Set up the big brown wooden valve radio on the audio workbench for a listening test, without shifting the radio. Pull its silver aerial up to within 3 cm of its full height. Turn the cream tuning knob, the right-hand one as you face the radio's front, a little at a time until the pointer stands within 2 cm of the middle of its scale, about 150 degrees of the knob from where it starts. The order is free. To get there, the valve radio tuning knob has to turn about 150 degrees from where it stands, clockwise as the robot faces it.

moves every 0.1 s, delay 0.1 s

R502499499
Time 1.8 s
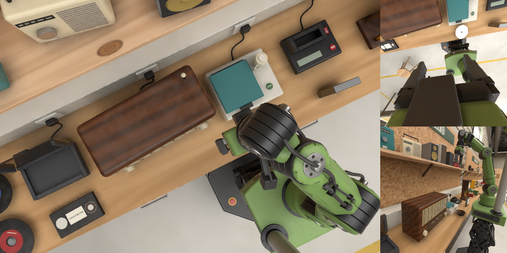C587 R533677253500600500589500545094e578651220

R498503503501499501500
R492509510502498503497
R485518519504497505500
R479525527506495507488
R474532532508494508500
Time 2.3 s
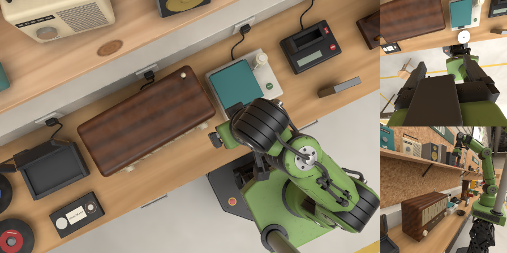C587 R526684260494600505587503549094e578651222

R472536534509493509478
R473539535510493509500
R475540535511493510488
R476542534513493510500
R478543534514493511487
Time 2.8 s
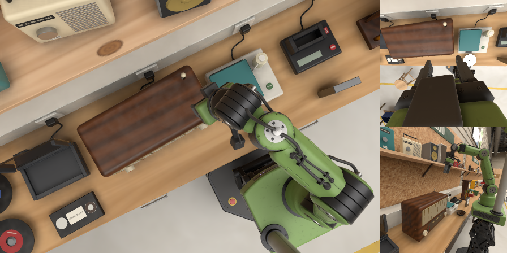C587 R513702276479596518581507558060e576652224

R481544532515493511500
R485545530515494512495
R488545526516494512500
R493543521517494512500
R498537515517495511500
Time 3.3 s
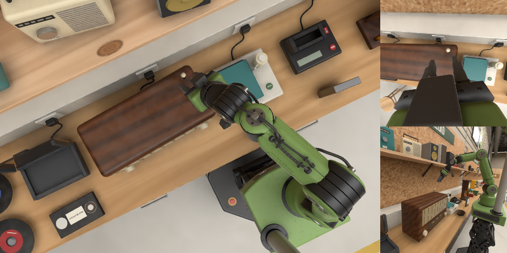C587 R504726291459583537572505569042e573654227

R502530509516497511500
R504521504513498509500
R506514501509498507500
R505507500505499504500
hold
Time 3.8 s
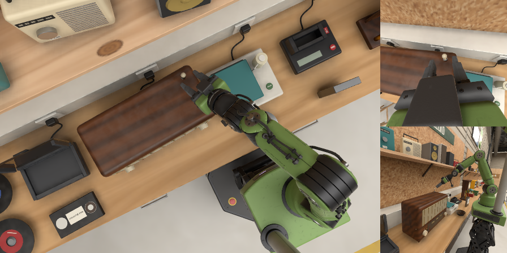C587 R505739295445566551568500573042e570656230

hold
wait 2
R502498499
R503497499
hold
hold
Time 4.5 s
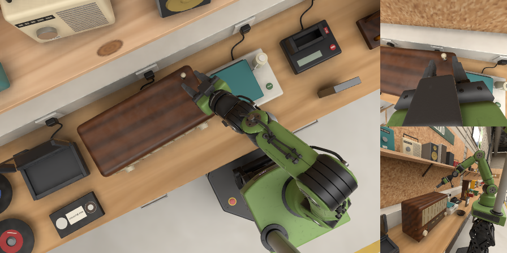C587 R505738295445566552569500573042e571656230

hold
R498503503
R495507506501500500495
R491512510
R489514511500500501492
R489514512500500501500
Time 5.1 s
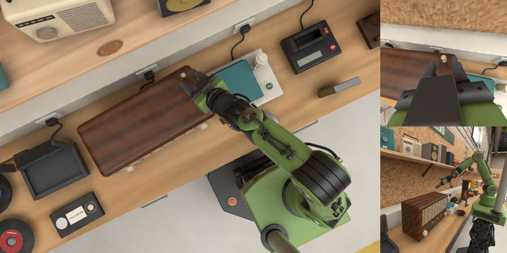C587 R502742297445566552569499573042e567658232

R491512510
R494509507
R496505504
R499502502
R500500500500500500497
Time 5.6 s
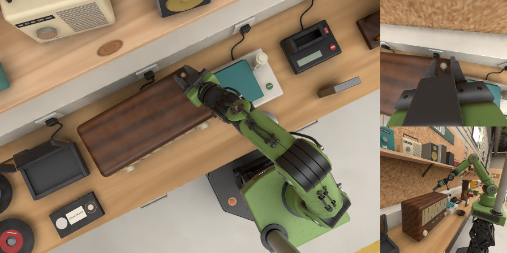C587 R497748302445565552569500573034e562663237

R501498500500500500497
hold
hold
R502499499
R502499499500500500466
hold
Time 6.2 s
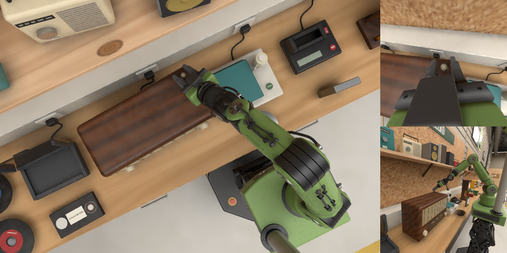C587 R497748302445565552569500573034e561664238

hold
hold
hold
R502497500
R502492500501500501500
R502484500502500502500
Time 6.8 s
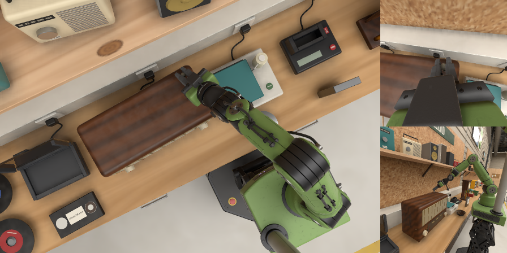C587 R497748302445566552569500573014e561664238

R501475500503500503500
R501467500504500504500
R501458500505500506500
R501453500506500507500
R501451500507500507500
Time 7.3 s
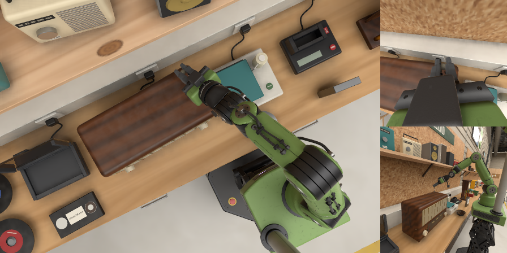C587 R497735302442560555569500573014e567659233

R501450500507500506500
R502450499506499506500
R502451499506499506500
R502457499505500506500
R502464499505500505500
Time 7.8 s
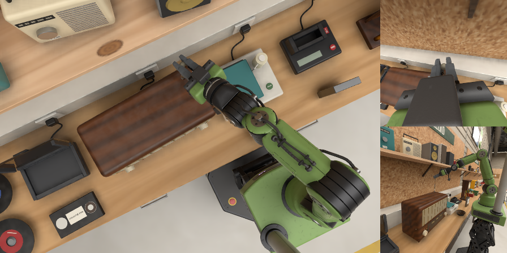C587 R497711302436547560568500573014e576653226

R502473499504500504500
R502480499
R502489499
hold
hold
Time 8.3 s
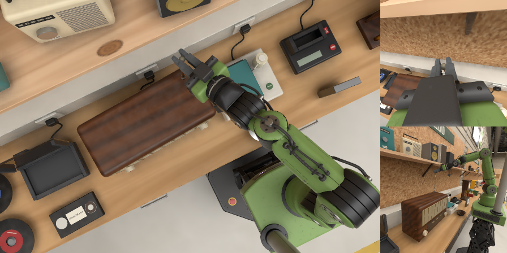C587 R497699302434541563568500573014e579651223

R502499499501500501522
hold
hold
hold
R502498499
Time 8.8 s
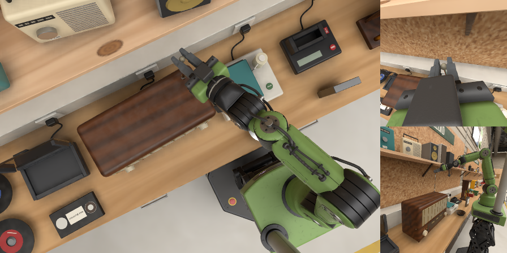C587 R497699302433540563569500573033e579651223

hold
R503499498500500500504
R508499493
R516499485500500499509
R525501475500502496500
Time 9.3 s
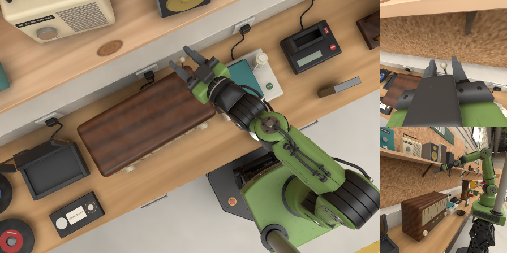C587 R498699301433540563569500573040e580651222

R530505466501504491507
R531513459501506487500
R530520456501508485500
R527528457502509485500
R523533458502509484500
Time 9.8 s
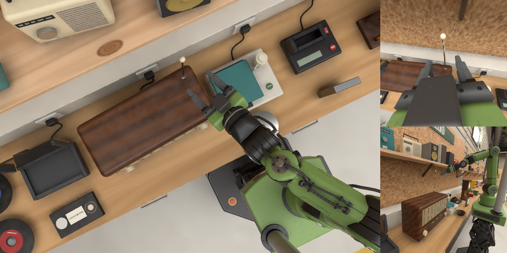C587 R511704284445549568573487568056e591647211

R518538461502508484500
R514542464501508485500
R510545467502508486500
R507548470502508486500
R505550474502507487500e441521491
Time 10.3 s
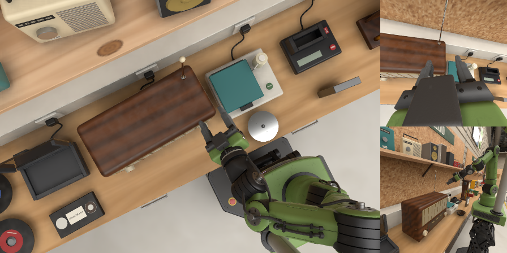C587 R520724265469557576575466557056e580649208

R503552477501507488500
R502553480501506488500
R501554483501506488500
R500555487501506489500
R499555490501506489500
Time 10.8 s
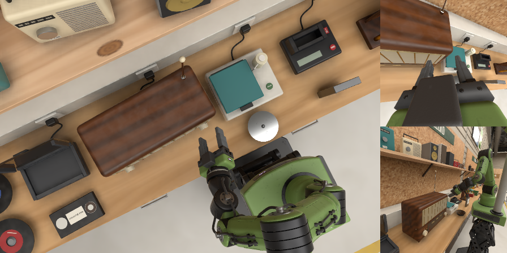C587 R521751254491559580571448547056e550664203

R498555493501505489500
R498555495501505490500
R498555498501505491500
R498554501501504491500
R498549503500504492500
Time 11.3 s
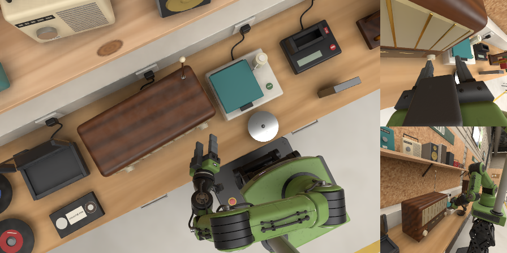C587 R519780251510557581565434538056e528691198

R498543504500503493500
R499533504500502495500
R499523503500501497500
R500511501500501499500
R501503500500500500500
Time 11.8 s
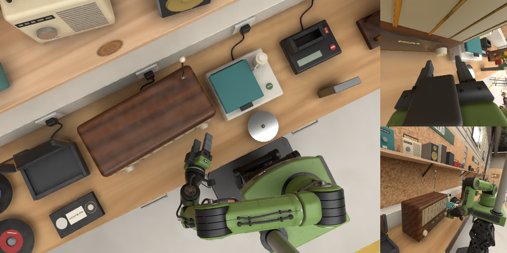C587 R518801253522554581558426534056e520714198

hold
hold
hold
R502502503
R503505508500500500497
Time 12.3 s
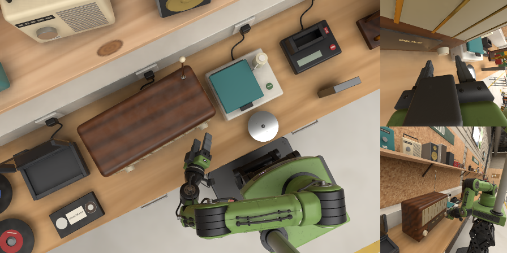C587 R518802253521554581558426534056e520715198

R505508514
R506509516
R506509516
R505508513
R504505510499500500500
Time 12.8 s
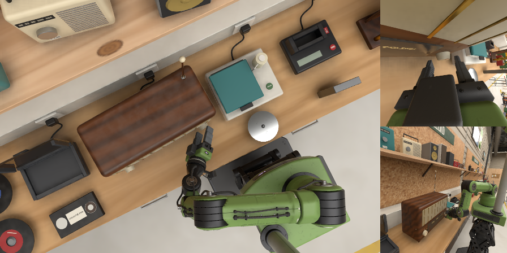C587 R519806260522554581558426534053e520718202

R504503506
R502501503
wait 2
R501498500500500500460
R502498500500500500460
R502498500500500500460
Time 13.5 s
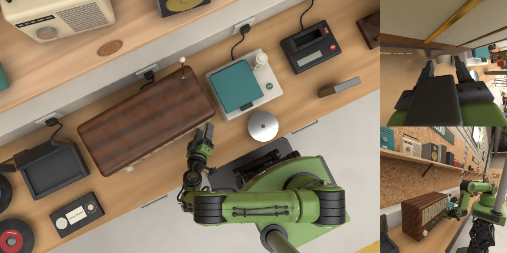C587 R520808262522555581558426534053e519720204

R501499499
R501499499500500501460
R501499499500500501490
R501499499500500501490
R501499499496500507490
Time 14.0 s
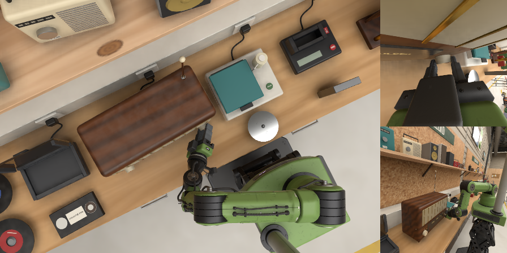C587 R520808262522555581558427535036e519719204

R500500499492500514500
R500500499490500517500
R500500499490500517500
R500500499490500517500
R500500499490501518500
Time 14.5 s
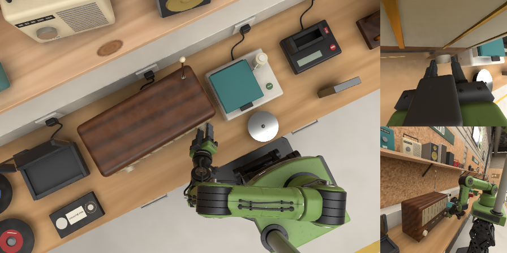C587 R520808262508568573572446543036e521710213

R500499499490501518500
R500499499490501517500
R500499499490500517500
R500499499490500517500
R500499499490500517500
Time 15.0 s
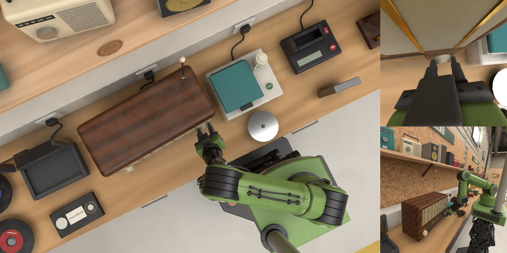C587 R519809262485579559584479550036e526701224

R499499499490501517500
R499499499490501517500
R500499499490500518500
R500500498490500518500
R500500498490500517500
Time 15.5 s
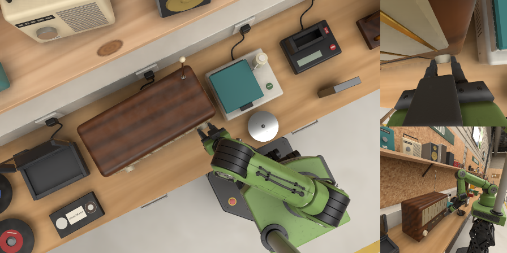C587 R519809261459580544585516550036e532700241

R500500498491501514500
R501501497491501512500e570526573
R500500498493501511516e583537568
R500499500
R500499500498500502500
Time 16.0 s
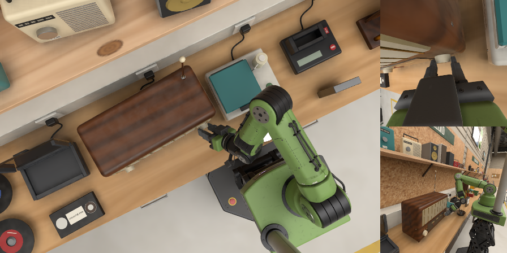C587 R518808261439572533577544546036e562711275

hold
hold
hold
R503501499500500499500
R503502498503500494500
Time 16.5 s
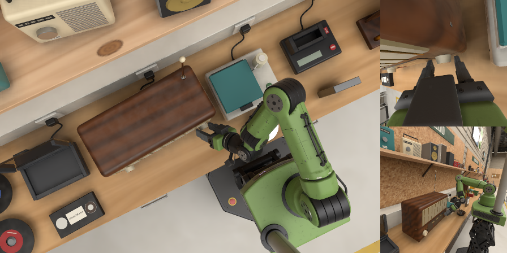C587 R518808261438572531576546545052e567713278

R502501498505500490500e419463437
R498497500508500488500
R502498502509501486500
R503497504510501484500
R503497504511501482500
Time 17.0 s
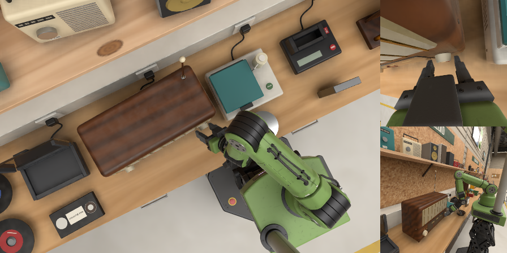C587 R518809260452578539583527550052e534700244

R503497503512501481500
R503498501512501481500
R503498501511501481500
R503499501511500482500
R503499501511500482500
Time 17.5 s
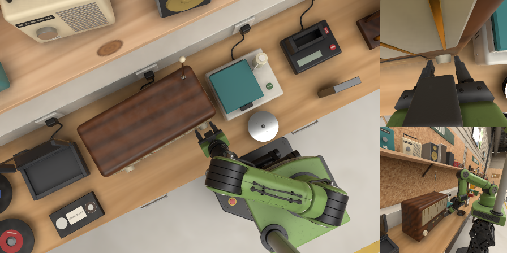C587 R519809262475581553586494551052e527699226

R503499500511500482500
R503498500510501482500
R503498500510501482500
R503498500511500482500
R503498500511500482500
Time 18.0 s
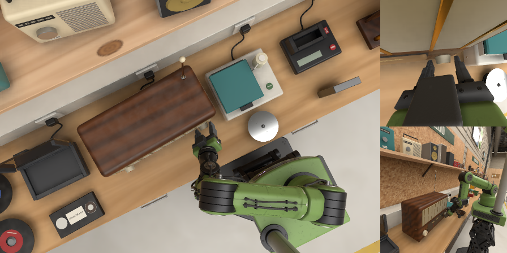C587 R519808262499574567579459546052e523705214

R503498500510500482500
R502497500510500482500
R502497500510500484500
R502498499506500490500
R502499500
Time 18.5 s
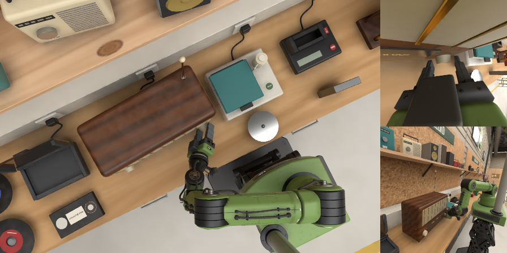C587 R520808262520557580560429536052e520717202

hold
R501499500500500501460
R501499500500500501460
R501499499500500500460
hold
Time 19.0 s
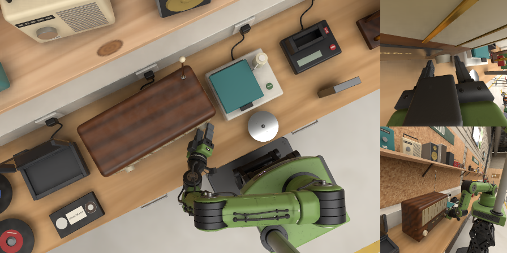C587 R520808262522555581558427534052e520719201

R501499499500500500460
R501499500500500500464
R501499500499500502500
R500499500496500508500
R500500499492500514500
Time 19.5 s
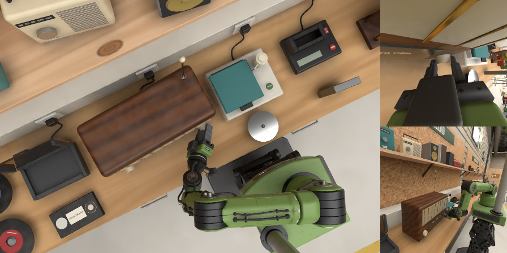C587 R520808262522555580559427535036e520719201

R500500499490500517500
R500500499490500518500
R500500499490500518500
R500500499490500518500
R500500499489500517500
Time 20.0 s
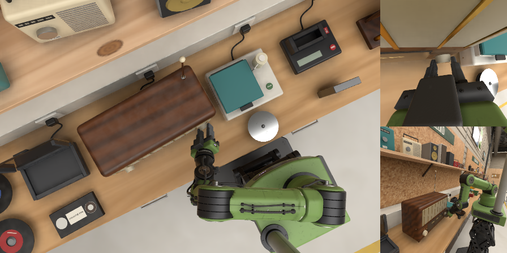C587 R520808262500572569577456546036e523705213

R499499499489500517500
R499499499490500517500
R499499499490500517500
R499499499490500517500
R499499499490500518500
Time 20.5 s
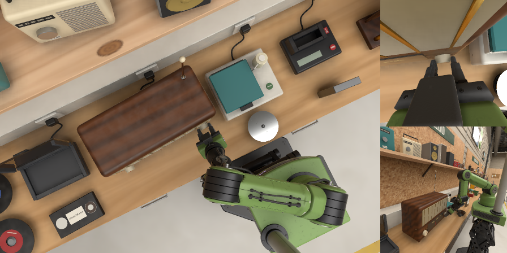C587 R519808261479580556585487551035e526700223

R499500499490500518500
R499500499490501517500
R499500499490501517500
R500500498490500516500
R500501498491500514500e552514573
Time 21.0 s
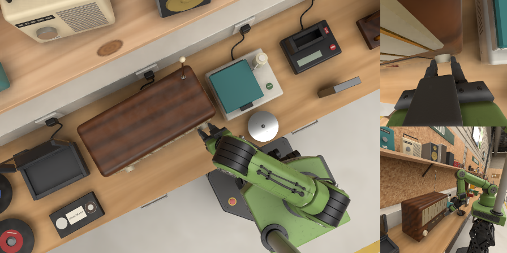C587 R519808261451578539583527549035e538701251

R500502498492501512500e567525575
R500500498493501510500e576535567
R500499500496501507500e554527541
Re521511514
hold
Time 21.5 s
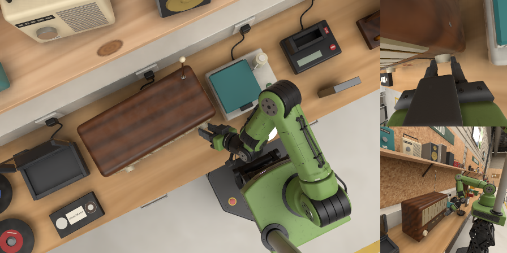C587 R518808261438572531576546545035e565712277

R500500500
hold
R500500500499500500519
hold
hold
